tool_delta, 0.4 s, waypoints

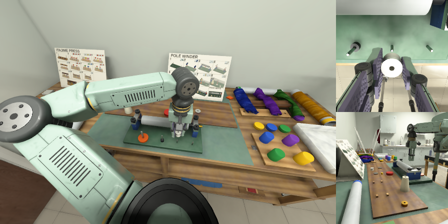R 46 414 289, 0 100 0, 99 0 -15, 26. Base. Head 2 45. Camera 530, 0 71 71, 100 0 0

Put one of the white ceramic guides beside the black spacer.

R500500530500500500474 B500500500
